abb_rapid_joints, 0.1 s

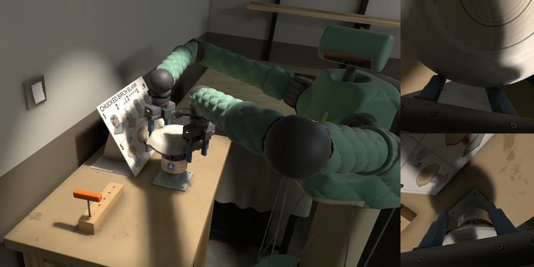R joints 103 44 -97 114 -81 88 -56, 701 -138 163, 0 0 -100, -82 -57 0, 65. L joints 113 33 -106 124 104 -78 30, 586 26 160, -1 1 -100, -83 -56 0, 65. Torso joints 631. Camera 823 977 739, -22 -87 -45, -98 20 10
T_ROB_R: MoveAbsJ [102.6,43.9,-96.6,113.6,-81.2,88.0,-55.9], vmax, fine, tool0;
T_ROB_R: g_MoveTo 64.9;
T_ROB_L: MoveAbsJ [112.8,33.4,-105.7,124.0,104.3,-78.0,30.4], vmax, fine, tool0;
T_ROB_L: g_MoveTo 65.0;
Set_torso [630.7];

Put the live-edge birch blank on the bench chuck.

T_ROB_R: MoveAbsJ [102.5,43.4,-96.9,114.0,-81.4,87.9,-54.1], vmax, fine, tool0;
T_ROB_R: g_MoveTo 64.0;
T_ROB_L: MoveAbsJ [112.6,32.8,-105.6,123.3,104.0,-77.7,30.1], vmax, fine, tool0;
T_ROB_L: g_MoveTo 64.0;
